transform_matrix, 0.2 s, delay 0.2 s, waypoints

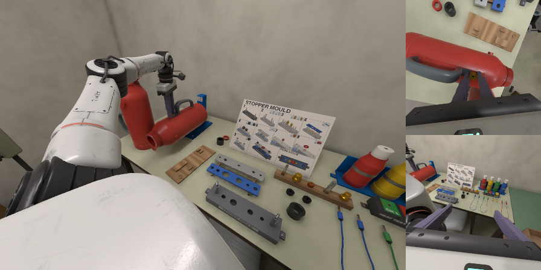R 164 -332 458, 71 46 -53, 52 -85 -4, 128. L 375 715 220, 0 0 -100, -74 -67 0, 25. Base. Head 54 35. Camera 121 71 547, 48 66 -57, 81 -59 0
right matrix: 0.472 0.521 0.712 0.164 0.247 -0.853 0.460 -0.332 0.847 -0.041 -0.531 0.458; gripper: 0.128
left matrix: 0.674 -0.739 -0.002 0.375 -0.739 -0.674 0.001 0.715 -0.002 0.001 -1.000 0.220; gripper: 0.025
base: 0.000 0.000 0.000
head: 0.943 0.612

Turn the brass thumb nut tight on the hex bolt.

right matrix: 0.472 0.521 0.711 0.165 0.247 -0.853 0.460 -0.332 0.846 -0.042 -0.532 0.458
left matrix: 0.452 -0.892 -0.001 0.378 -0.892 -0.452 0.001 0.714 -0.002 0.001 -1.000 0.219; gripper: 0.000
head: 0.924 0.611
